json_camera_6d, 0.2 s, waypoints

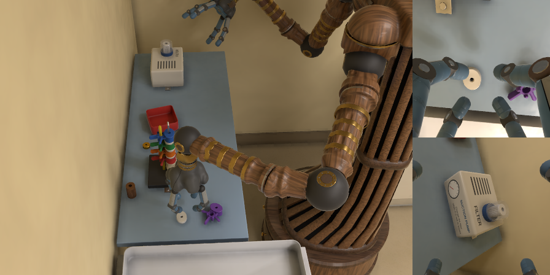R -20 -471 2066, -70 72 0, -65 -63 42, 195, tips 0 -110 179, 109 0 179, 0 109 179, -109 0 179. L -64 210 1572, -4 72 70, 61 -53 58, 54, tips 0 37 179, 37 0 178, 0 -37 179, -37 0 179. Base. Camera 1328, 0 -71 -71
{"right": {"position": [-0.020, -0.471, 2.066], "rotation": [-0.297, -0.291, -0.909, -0.653, -0.633, 0.416], "gripper": 0.195, "thumb": [0.000, -0.110, 0.179], "index": [0.109, 0.000, 0.179], "middle": [0.000, 0.109, 0.179], "ring": [-0.109, 0.000, 0.179]}, "left": {"position": [-0.064, 0.210, 1.572], "rotation": [-0.791, -0.449, 0.416, 0.611, -0.535, 0.584], "gripper": 0.054, "thumb": [0.000, 0.037, 0.179], "index": [0.037, 0.000, 0.178], "middle": [0.000, -0.037, 0.179], "ring": [-0.037, 0.000, 0.179]}, "base": [0.000, 0.000, 0.000]}

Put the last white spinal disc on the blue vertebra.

{"right": {"position": [-0.020, -0.471, 2.066], "rotation": [-0.297, -0.293, -0.909, -0.653, -0.633, 0.417], "gripper": 0.195, "thumb": [0.000, -0.110, 0.179], "index": [0.109, 0.000, 0.179], "middle": [0.000, 0.109, 0.179], "ring": [-0.109, 0.000, 0.179]}, "left": {"position": [-0.081, 0.228, 1.567], "rotation": [-0.796, -0.425, 0.430, 0.605, -0.558, 0.568], "gripper": 0.053, "thumb": [0.000, 0.037, 0.179], "index": [0.037, 0.000, 0.179], "middle": [0.000, -0.036, 0.179], "ring": [-0.037, 0.000, 0.178]}, "base": [0.000, 0.000, 0.000]}
